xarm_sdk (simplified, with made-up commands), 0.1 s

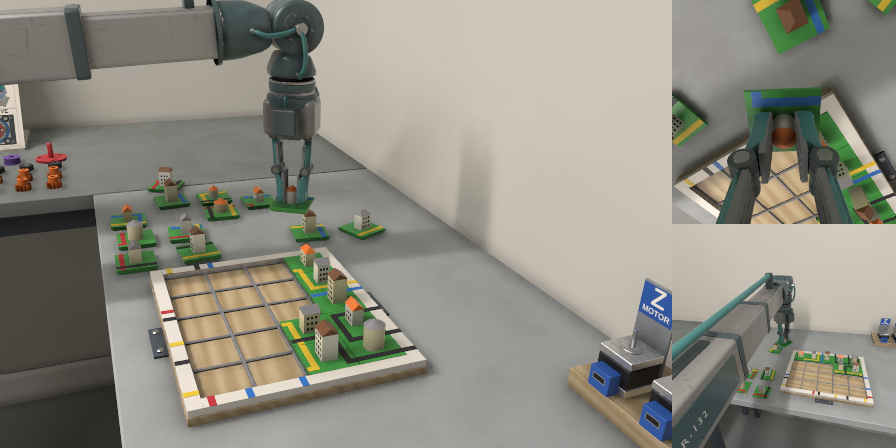R 778 -17 100, 0 1 -100, 85 -52 0, 16. Base. Camera 522 -851 404, 34 86 -38, 93 -35 2
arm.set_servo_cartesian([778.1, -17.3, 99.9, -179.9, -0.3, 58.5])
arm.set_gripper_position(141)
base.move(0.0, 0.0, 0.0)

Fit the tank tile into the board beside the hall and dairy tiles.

arm.set_servo_cartesian([756.6, -93.2, 99.9, -180.1, 0.2, 71.5])
arm.set_gripper_position(3)
base.move(-0.2, 0.0, 0.0)
